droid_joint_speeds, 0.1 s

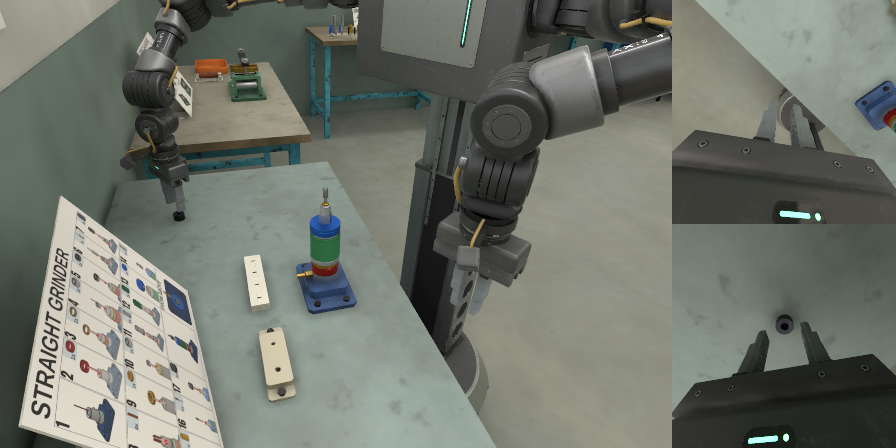R joints 82 51 -125 84 -48 -1 -56, 484 -461 51, 0 0 -100, 0 -100 0, 45. L joints 99 43 -124 122 -63 -8 -15, 420 301 181, 0 0 -100, 0 -100 0, 19. Torso joints 859. Base. Camera 879 464 607, -61 -56 -55, -69 73 2

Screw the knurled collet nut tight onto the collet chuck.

[-0.09, -0.02, 0.00, -0.06, 0.08, -0.02, -0.02, 0.59, 0.00, 0.00, 0.00, 0.01, 0.00, 0.00, 0.01, 0.83, -0.001, 0.000, 0.000, 0.00]
